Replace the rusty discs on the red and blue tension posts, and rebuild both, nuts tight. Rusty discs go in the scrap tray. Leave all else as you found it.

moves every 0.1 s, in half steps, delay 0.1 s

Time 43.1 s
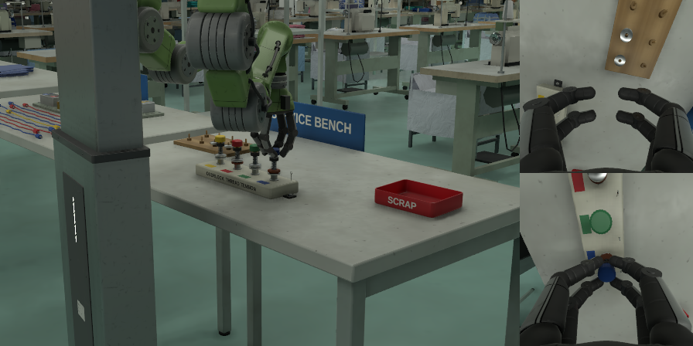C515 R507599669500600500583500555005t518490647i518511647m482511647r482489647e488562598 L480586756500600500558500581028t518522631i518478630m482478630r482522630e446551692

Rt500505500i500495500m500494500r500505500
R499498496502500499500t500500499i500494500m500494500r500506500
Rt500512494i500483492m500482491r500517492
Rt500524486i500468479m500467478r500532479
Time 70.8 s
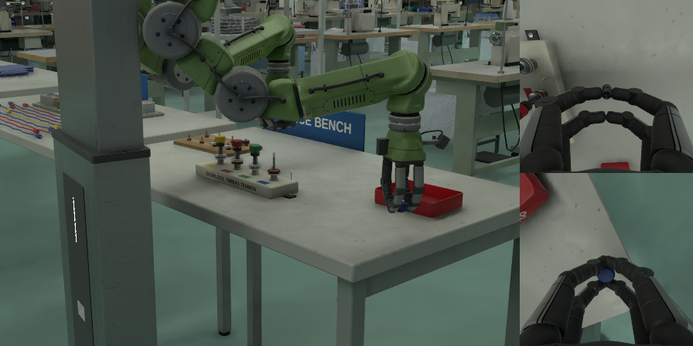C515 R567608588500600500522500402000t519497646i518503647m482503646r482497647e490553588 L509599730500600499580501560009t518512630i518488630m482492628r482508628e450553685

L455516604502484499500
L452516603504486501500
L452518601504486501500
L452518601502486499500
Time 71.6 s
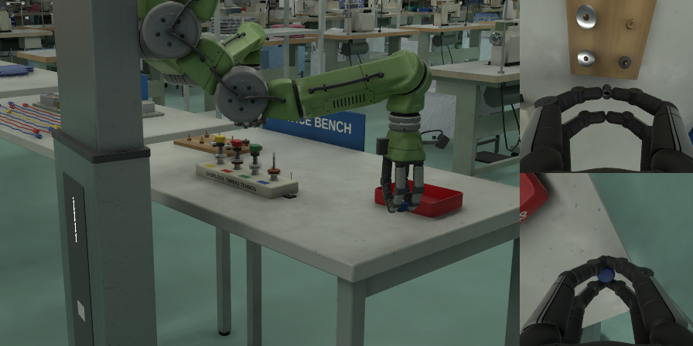C515 R567608589500600500522500402000t519497646i518503647m482503646r482497647e490553588 L490606773500600499565501576009t518512630i518488630m482492628r482508628e454552708

L461520582504488499500
L468522563504490501500
L481524537
L492524515
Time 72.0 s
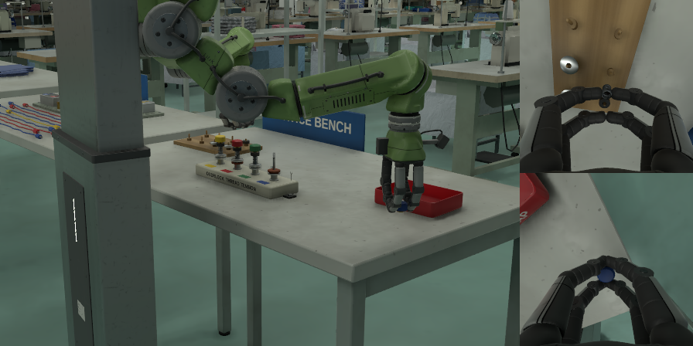C515 R567608589500600499522499402000t519497646i518503647m482503646r482497647e490553588 L483610788500600499559501581009t518512630i518488630m482492628r482508628e454551717

L499516502502500499500
hold
hold
hold
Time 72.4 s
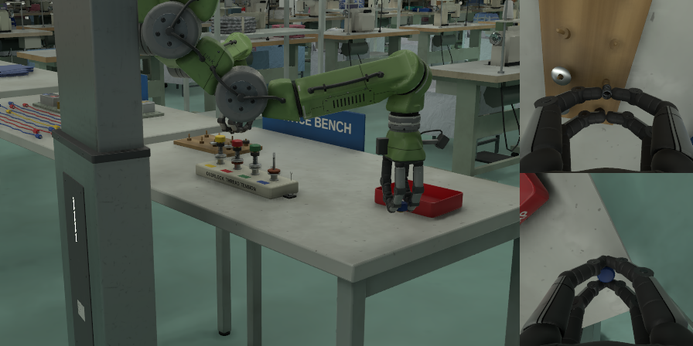C515 R567608589500600499522499402000t519497646i518503647m482503646r482497647e490553588 L482614790500600500558500581009t518512630i518488630m482492628r482508628e454551718

hold
hold
L501498496
hold
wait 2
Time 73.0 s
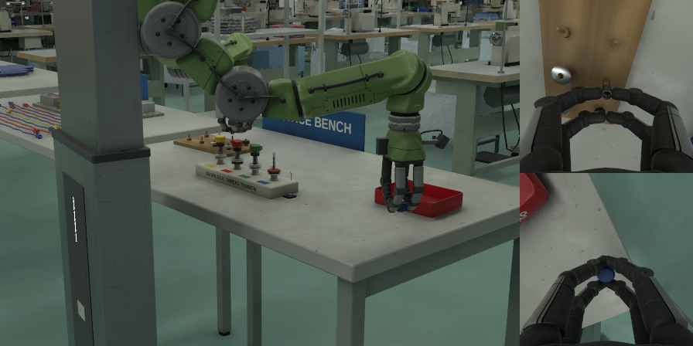C515 R567608589500600499522499402000t519497646i518503647m482503646r482497647e490553588 L482614790500600500558500581009t518512630i518488630m482492628r482508628e454551718

L498500499
L498504499
L498506499
L499506498t500498500i500505498
L499506498
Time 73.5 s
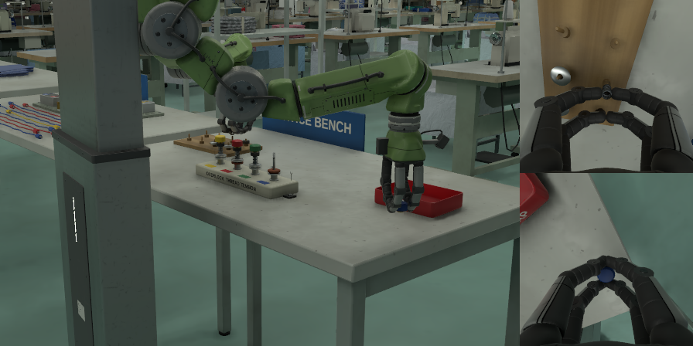C515 R567608589500600499522499402000t519497646i518503647m482503646r482497647e490553588 L482615790500600500558500581009t518512630i518488630m482492628r482508628e454551718

L499508498i500504498
L499512498t500499499i500501500
L499516498t500500499i500499500m500499500r500501500
L499510498t500501499i500498500m500498500r500502500
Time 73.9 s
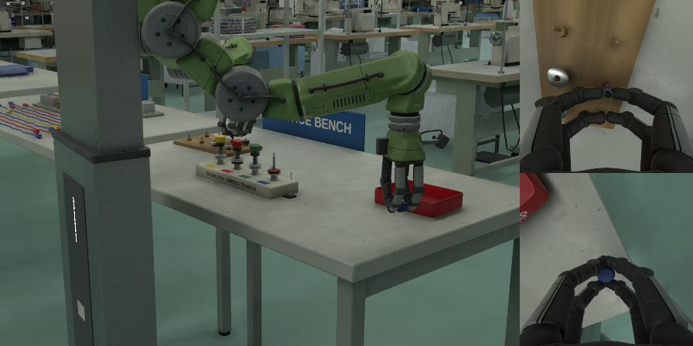C515 R567608589500600499522499402000t519497646i518503647m482503646r482497647e490553588 L482618790500600500558500581009t518513631i518488630m482492628r482508628e454552718

Lt500502499i500498500m500497500r500503500
Lt500503500i500497500m500497500r500503500
Lt500505500i500495500m500493501r500507501
Lt500503500i500497500m500493501r500507501
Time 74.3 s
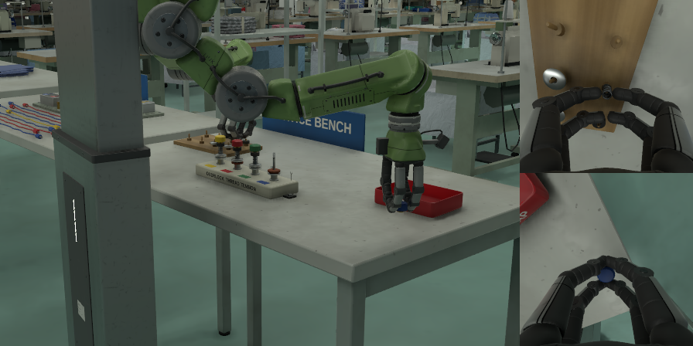C515 R567608589500600499522499402000t519497646i518503647m482503646r482497647e490553588 L482619790500600500558500581015t518516630i518485630m482489628r482511628e454552718

Li500498500m500494501r500506501
Lm500497501r500503501
L499488498m500498501r500502501
L500472494t500502501i500498500m500497501r500503501
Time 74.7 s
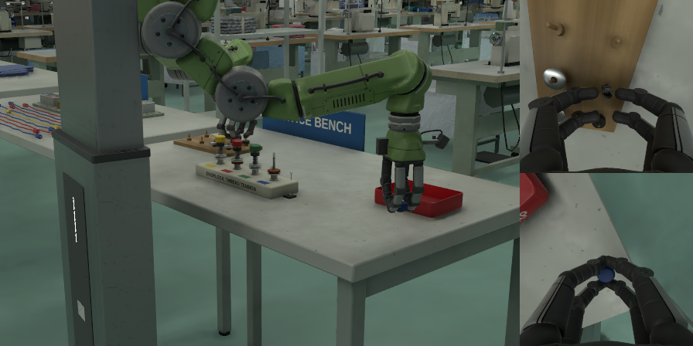C515 R567608589500600499522499402000t519497646i518503647m482503646r482497647e490553588 L482619790500600500558500581020t518518630i518482630m482483630r482517630e454552718

L509456479500502500500t500507501i500493500m500492501r500508501
L521448457500506500500
L537454431500510500500r500505500
L546466412500512500500
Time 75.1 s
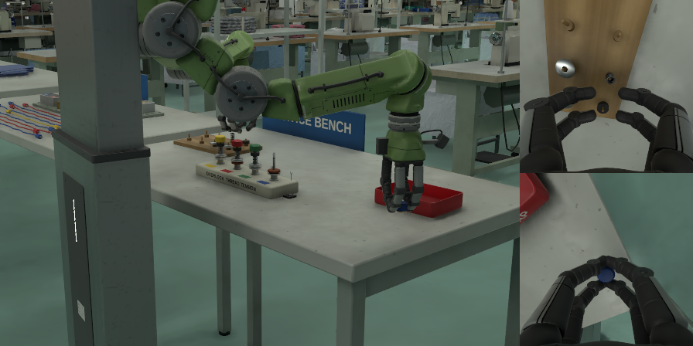C515 R567608589500600499522499402000t519497646i518503647m482503646r482497647e490553588 L484611786500600500560500580030t518524631i518477631m482477631r482523631e454552715

L551478402498514501500
L553482402498514501500
L553484402498514501500
L553484402498514499500
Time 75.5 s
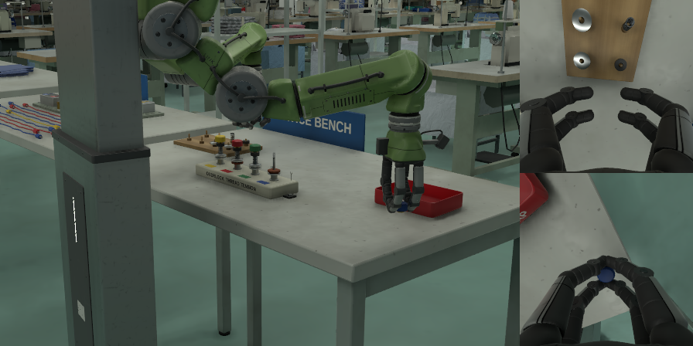C515 R567608588500600499522499402000t519497646i518503647m482503646r482497647e490553588 L496605765500600501568499573034t518525631i518475631m482475631r482525631e454554699

L553484402498514499500
L551482402498514501500
L553482402498514501500
L553484402498514499500
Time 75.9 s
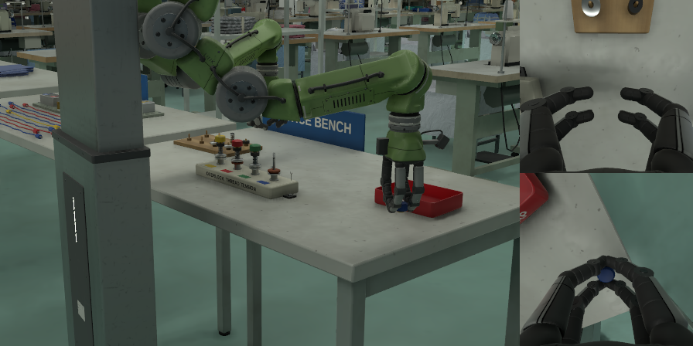C515 R567608589500600499522499402000t519497646i518503647m482503646r482497647e490553588 L505602747500600501574499567034t518525631i518475631m482475631r482525631e453553691

L549484401498514499500
L544484398498516501500
L534482395498516501500
L523482392498514499500
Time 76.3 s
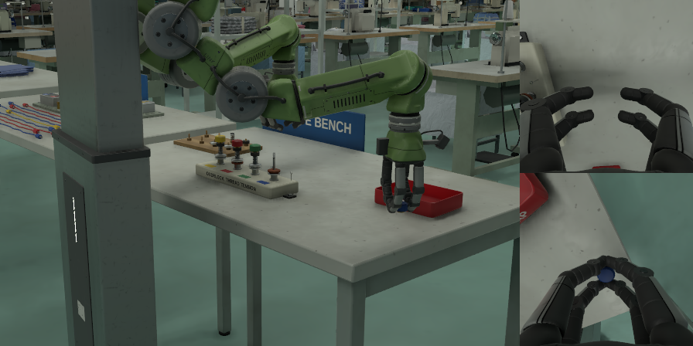C515 R567608588500600499522499402000t519497646i518503647m482503646r482497647e490553588 L517598724500600501582500558034t518525631i518475631m482475631r482525631e452551683

L506482390498514499500
L491484388498514501500
L481486389498514501500
L477488390498514501500
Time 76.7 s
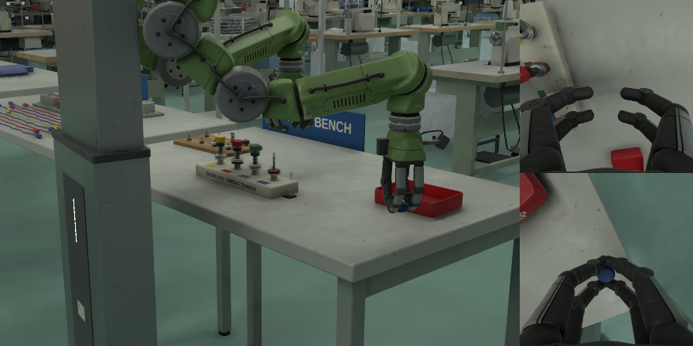C515 R567608588500600499522499402000t519497646i518503647m482503646r482497647e490553588 L517594701500600501587499549034t518525631i518475631m482475631r482525631e445549676

L473490391498516501500
L473494389496516501500
L473498389496514501500
L474506395498512501500
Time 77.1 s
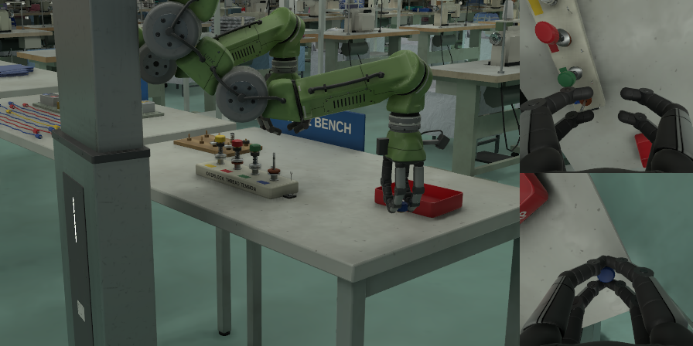C515 R567608588500600499522499402000t519497646i518503647m482503646r482497647e490553588 L513592681500600501591499540034t518525631i518475631m482475631r482525631e438547674

L480530423498510501500
L489552453
L494560479
L496556493498502499500
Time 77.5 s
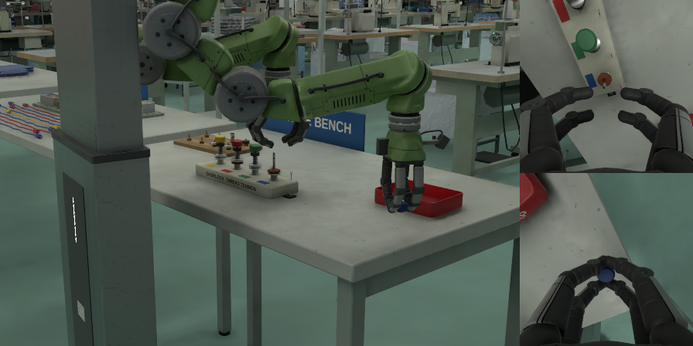C515 R567608588500600500522500402000t519497646i518503647m482503646r482497647e490553588 L509599664500600501594500534034t518525631i518475631m482475631r482525631e434550674

L498552499
L498548501
L498538501500500500500
L498526501t500495500i500503500m500503500r500497500
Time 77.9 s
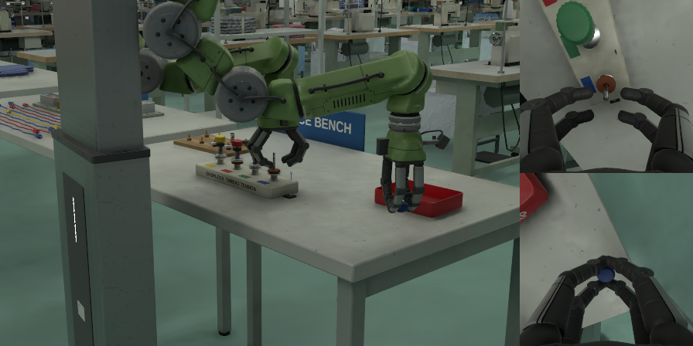C515 R567608588500600500522499402000t519497646i518503647m482503646r482497647e490553588 L509610664500600500594500533034t518525631i518475631m482475631r482525631e433554674

L498514501t500493500i500508500m500509500r500492500
Li500510500m500511500r500490500
L498500501i500505500m500506500r500495500
Lt500502499i500501499m500502499r500498500
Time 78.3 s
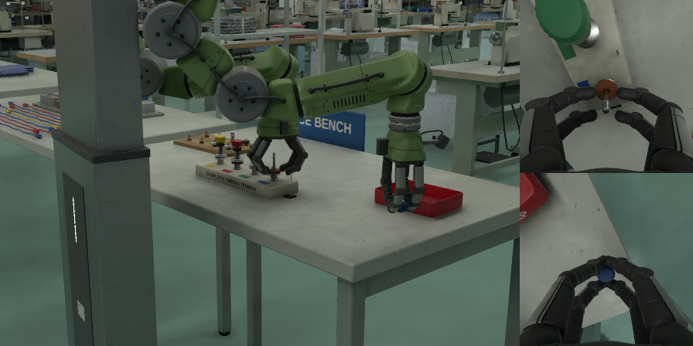C515 R567608588500600500522500402000t519497646i518503647m482503646r482497647e490553588 L509613664500600500594500533024t518520631i518480632m482483631r482517631e432555674

Lt500499498i500506497m500503498r500497498
Lt500498498m500504498
L500500500t500496499i500507498m500505498r500495498
Lt500496499i500507498
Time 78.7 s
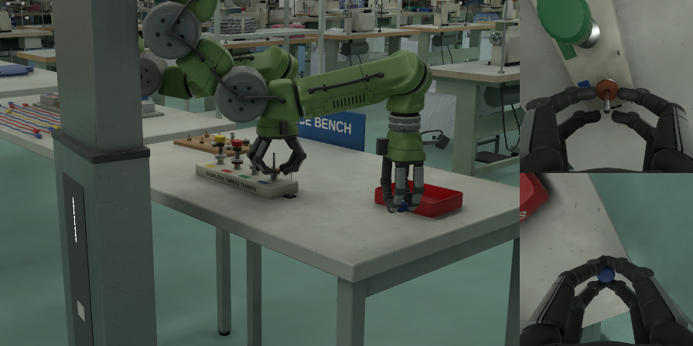C515 R567608588500600500522500402000t519497646i518503647m482503646r482497647e490553588 L508613664500600500594500533024t518521630i518480630m482486630r482515629e432555674

hold
hold
L498498501
L498492501
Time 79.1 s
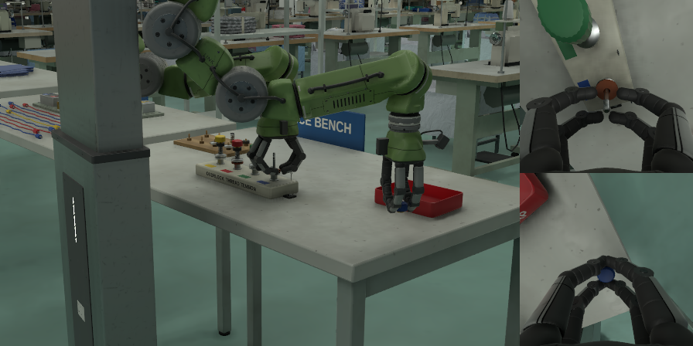C515 R567608588500600500522500402000t519497646i518503647m482503646r482497647e490553588 L508612664500600500594500533024t518520631i518481631m482489628r482511628e432555674

L500474500
L500452500t500496498i500508496m500502499r500499499
L498432501t500496498i500510496r500498499
L502422499500498500500t500493497i500513494m500505498r500495498
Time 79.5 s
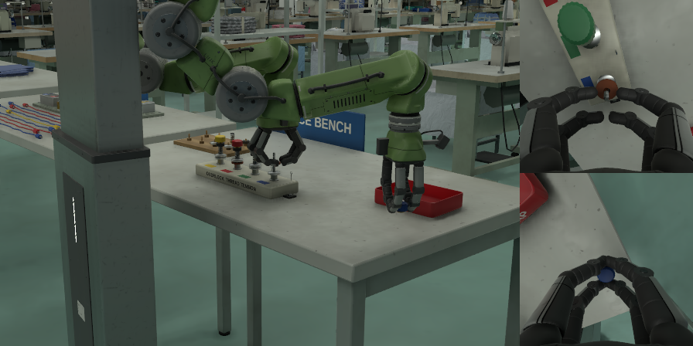C515 R567608588500600500522499402000t519497646i518503647m482503646r482497647e490553588 L509606664500600500594500533023t518520631i518481631m482490628r482511628e433553674

L515428496498490499500t500492496i500513494m500505498r500495498
L531446493493480498500t500491496i500514494m500505498r500495498e536484496
L545470491491470496500t500490495i500515493e545496496
L556486490491464496500t500493497i500511496m500500501r500500501e545498496
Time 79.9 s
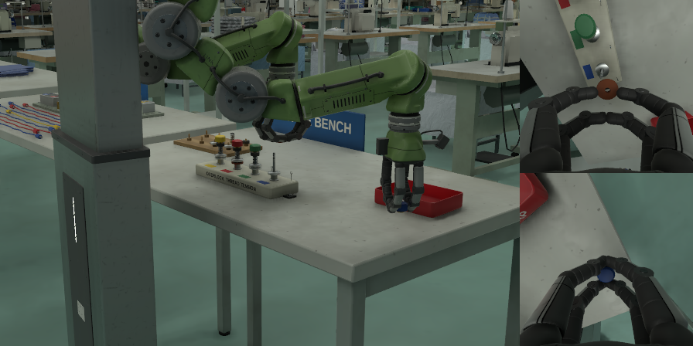C515 R567608588500600500522499402000t519497646i518503647m482503646r482497647e490554588 L513593663502600497591500543023t518520632i518481631m482494627r482507627e436548673

L557494490490462494500t500494497i500509496m500498502r500502502e543498496
L556496490491462492500i500510496m500499501r500501501e537500498
Re500500500 L553496489491462492500t500492496i500511495m500501499r500499499e532504497
L555496489493462490500t500491495i500512494m500503498r500497498
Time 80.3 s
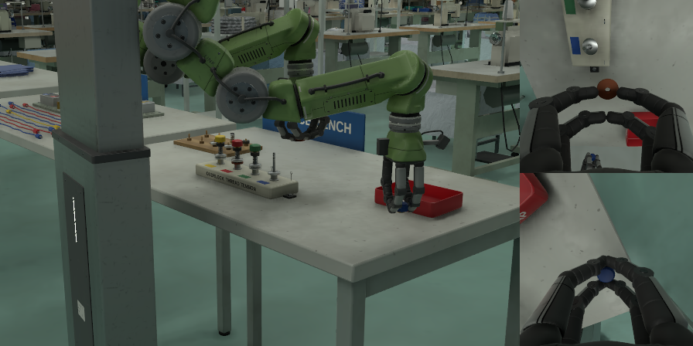C515 R567608588500600499522499402000t519497646i518503647m482503646r482497647e490554588 L527592660508599491573500568023t518520632i518482632m482493628r482508628e447548673

L554498491493462490500t500490495i500514493m500504498r500496498
L554502491493462490500t500490494i500515492m500504497
L554504491493462490500t500489494i500516491m500505497r500495497
L551508490495464489500
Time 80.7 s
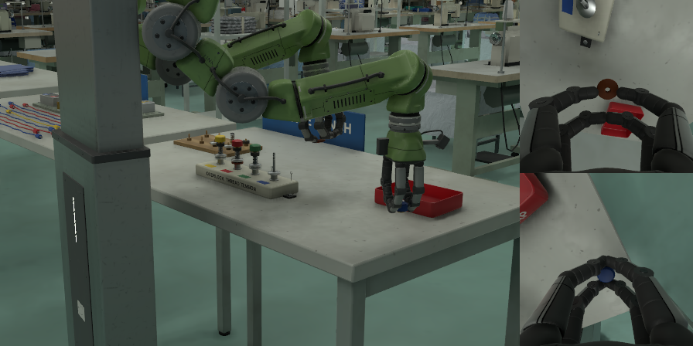C515 R567608588500600500522499402000t519497646i518503647m482503646r482497647e490554588 L539592658517598489552500586023t518520632i518482632m482494627r482507627e454548672

L551510490495464489500
L551510490496462487500
L551512490496462487500
L549514490498462486500
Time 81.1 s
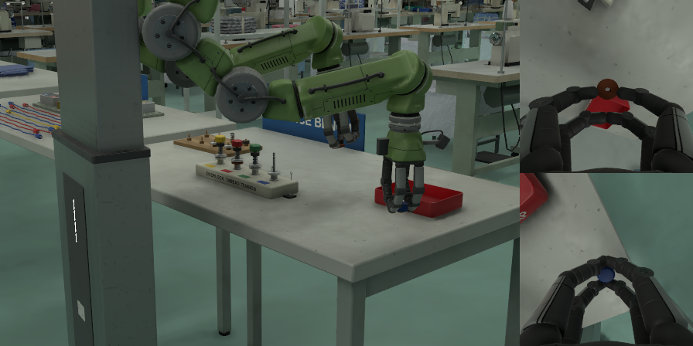C515 R567608588500600500522499402000t519497646i518503647m482503646r482497647e490554588 L551595656527596492527500596023t518520632i518482632m482494627r482507627e459550671

L549514490499462488500
L549514490499462488500
L549512490500462485500
L549512490501462487500
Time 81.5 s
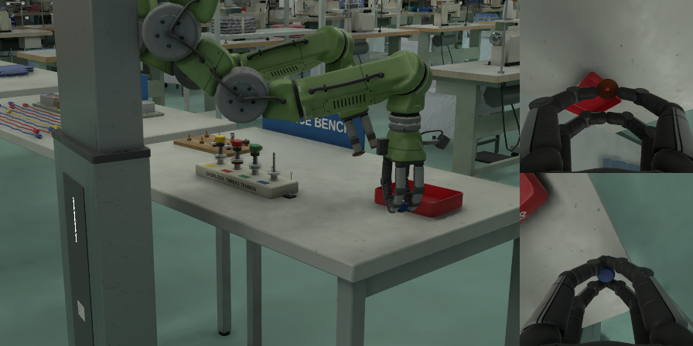C515 R567608588500600500522499402000t519497646i518503647m482503646r482497647e490554588 L562598654536593500499500600023t518520632i518482632m482494627r482507627e465550668

L549512488501464487500
L549514488502464487500
L547514489504462486500
L547512489505462488500
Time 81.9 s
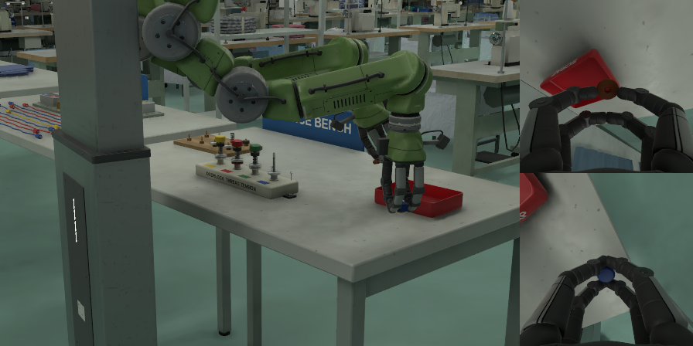C515 R567608588500600500522499402000t519497646i518503647m482503646r482497647e490554588 L573601652541590512472500596023t518520632i518482632m482494627r482507627e473549664

L547512489505462488500
L547514489505462488500
L546514487505462488500
L544512487506464490500
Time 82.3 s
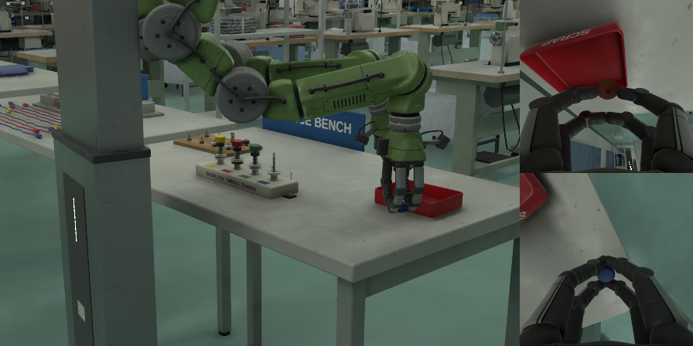C515 R567608588500600499522499402000t519497646i518503647m482503646r482497647e490554588 L582603650543587525450500587023t518520632i518482632m482494627r482507627e481547659

L538510489506470492500
L531508491506476492500
L521506494505482495500
L512502497501488496500
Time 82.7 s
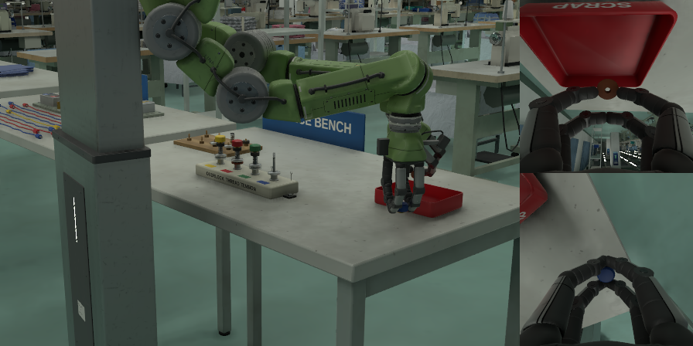C515 R567608588500600500522499402000t519497646i518503647m482503646r482497647e490554588 L591606648541583538432499573023t518520632i518482632m482494627r482507627e494539651

L504498499499494498500t500490495i500514493m500503499r500497499
Lt500493496i500510495m500499501r500501501
L496498501i500509496m500498501r500502501
hold
